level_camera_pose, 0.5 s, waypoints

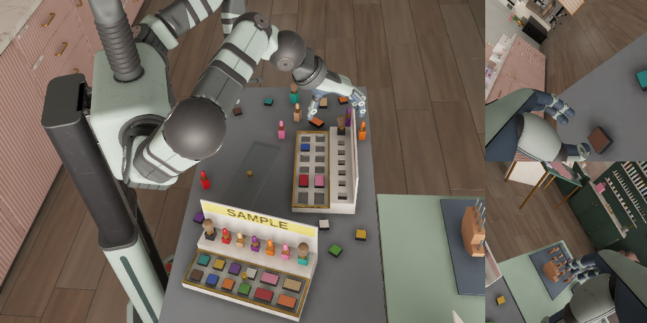R 118 671 758, 0 100 0, 99 0 17, 81, tips 13 -10 103, 18 89 104, 3 90 105, -11 90 102. L -134 1050 1297, 0 100 1, 25 1 -97, 37, tips 13 -15 104, 20 -64 105, 5 -64 105, -8 -34 55. Base. Camera 1120, -8 72 69, 99 10 0
R530668440500600500599500517081t500500500i500500500m500500500r500500500 L467762574500600501525501403037t500500500i500500500m500500500r500500500 B500500500

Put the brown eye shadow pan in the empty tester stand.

R529668440500600500599500517081 L467776574500600500526500404036m500501500r500500499
